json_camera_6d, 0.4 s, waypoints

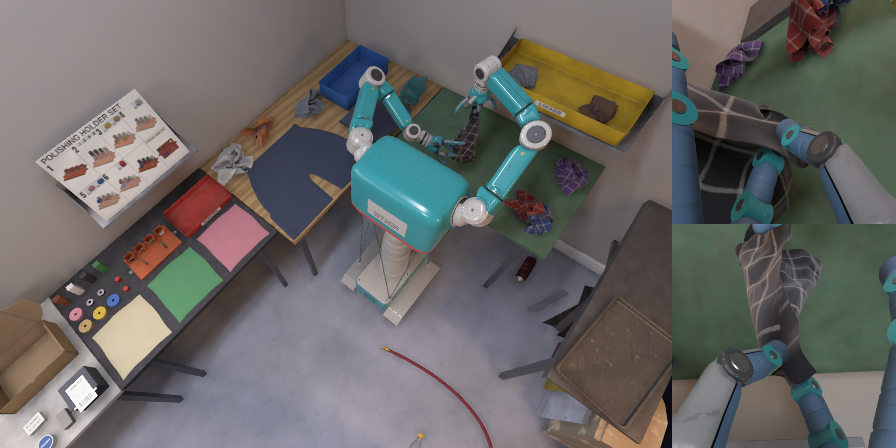R 562 -462 1492, 14 38 91, -2 -92 39, 0, tips 0 -6 124, 75 0 122, 0 6 124, -76 0 122. L 531 -314 1663, 90 45 3, -38 79 -48, 0, tips 0 3 125, 81 0 120, 0 -7 128, -75 0 122. Base. Camera 2350, -8 -45 -89
{"right": {"position": [0.562, -0.462, 1.492], "rotation": [-0.989, 0.077, 0.124, -0.023, -0.921, 0.389], "gripper": 0.000, "thumb": [0.000, -0.006, 0.124], "index": [0.075, 0.000, 0.122], "middle": [0.000, 0.006, 0.124], "ring": [-0.076, 0.000, 0.122]}, "left": {"position": [0.531, -0.314, 1.663], "rotation": [0.233, -0.417, -0.879, -0.380, 0.793, -0.477], "gripper": 0.000, "thumb": [0.000, 0.003, 0.125], "index": [0.081, 0.000, 0.120], "middle": [0.000, -0.007, 0.128], "ring": [-0.075, 0.000, 0.122]}, "base": [0.000, 0.000, 0.000]}

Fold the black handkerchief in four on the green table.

{"right": {"position": [0.578, -0.473, 1.508], "rotation": [-0.975, -0.045, 0.215, 0.109, -0.950, 0.292], "gripper": 0.000, "thumb": [0.000, 0.009, 0.116], "index": [0.075, 0.000, 0.122], "middle": [0.000, -0.013, 0.112], "ring": [-0.075, 0.000, 0.122]}, "left": {"position": [0.527, -0.313, 1.654], "rotation": [0.381, -0.473, -0.794, -0.259, 0.770, -0.583], "gripper": 0.000, "thumb": [0.000, -0.014, 0.115], "index": [0.085, 0.000, 0.118], "middle": [0.000, 0.020, 0.113], "ring": [-0.076, 0.000, 0.122]}, "base": [0.000, 0.000, 0.000]}
